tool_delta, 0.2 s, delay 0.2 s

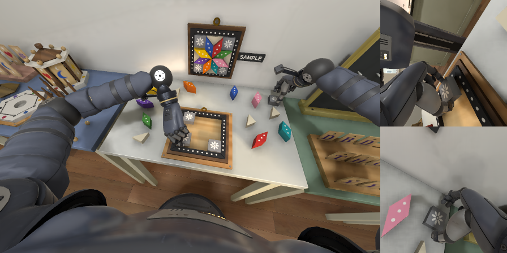R 420 444 485, 0 100 0, 32 0 95, 66, tips 15 6 124, 24 87 126, 6 87 126, -10 40 66, -21 39 59. L -25 438 250, 50 86 -8, 17 0 99, 29, tips 15 -15 124, 15 -74 125, 6 -45 63, -10 -42 56, -22 -42 51. Base. Camera 491, 0 83 56, 100 0 0

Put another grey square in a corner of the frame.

R501500507500500500495t500505500i500496500m500496500r500500500l500500500 L502500501501501500485t501487498i502513498m500500500r500500500l500500500 B500500500
